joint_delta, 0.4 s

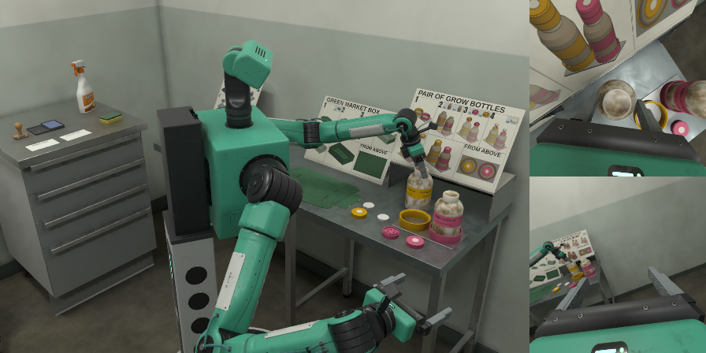R joints -36 27 82 117 122 -72 135, 273 -616 266, 94 32 -7, 31 -94 -12, 110. L joints 69 21 -58 79 -127 89 30, 755 101 156, 36 -11 -93, -29 -96 -1, 68. Torso joints 606. Base. Camera -286 -1327 968, 27 86 -44, 95 -31 -2

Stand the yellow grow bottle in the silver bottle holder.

L500501500500500501499470 B500500500
